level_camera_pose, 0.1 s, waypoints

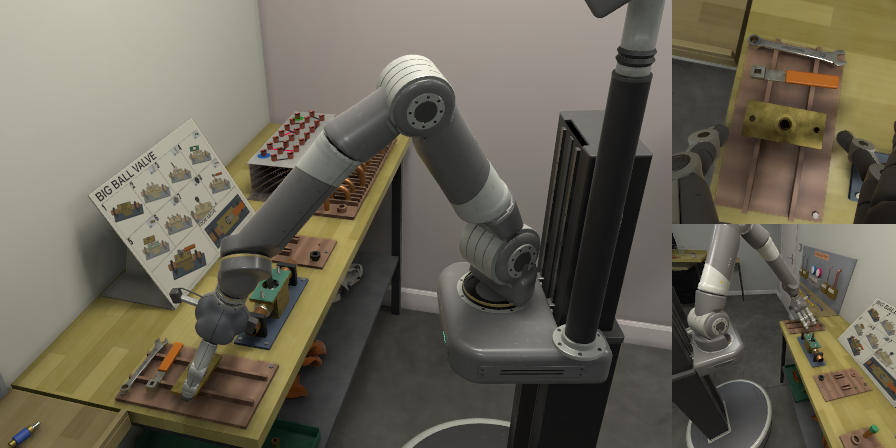R -297 874 945, -42 91 8, 16 -2 99, 133, tips 0 -80 175, 30 124 157, 0 77 178, -30 125 157. Base. Camera 932, -2 52 85, 100 4 0
R426718486458591508516498599133t500500500i500500500m500500500r500500500 B500500500

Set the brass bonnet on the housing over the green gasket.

R423722487458590508516499599134t500499500i500499501m500501500r500499501
